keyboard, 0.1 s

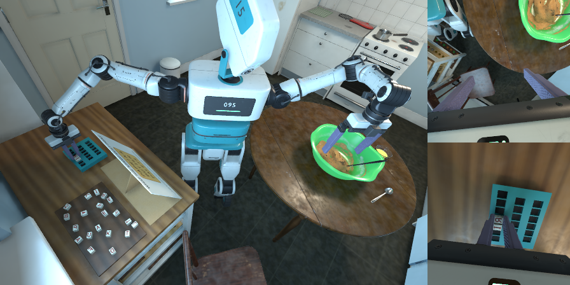R -598 956 661, 1 100 -1, 63 0 78, 22. L 567 573 510, 0 100 0, 100 0 7, 128. Base. Camera 1003, 9 75 65, 99 -12 0

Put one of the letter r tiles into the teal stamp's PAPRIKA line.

R> z9
